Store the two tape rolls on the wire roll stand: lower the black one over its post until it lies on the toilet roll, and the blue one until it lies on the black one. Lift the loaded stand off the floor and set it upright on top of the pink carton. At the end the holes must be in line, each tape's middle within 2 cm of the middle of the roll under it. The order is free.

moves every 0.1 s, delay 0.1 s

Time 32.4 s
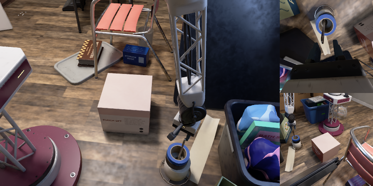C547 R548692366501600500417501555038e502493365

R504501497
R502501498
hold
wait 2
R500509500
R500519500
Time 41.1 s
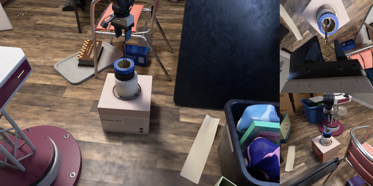C547 R481628462500600500417500555043e437432428

R500480500
R500487500
R500493500
R500496500
hold
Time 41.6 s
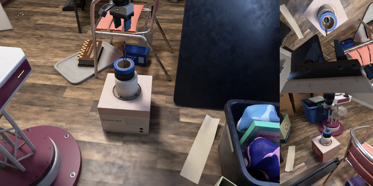C547 R481618462500600500417500555043e431425423

hold
hold
hold
hold
hold
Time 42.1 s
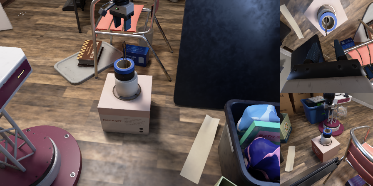C547 R481617462500600500417500555043e430424423

hold
hold
hold
hold
hold
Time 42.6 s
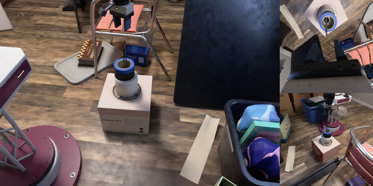C547 R481617462500600500417500555043e430424423

done
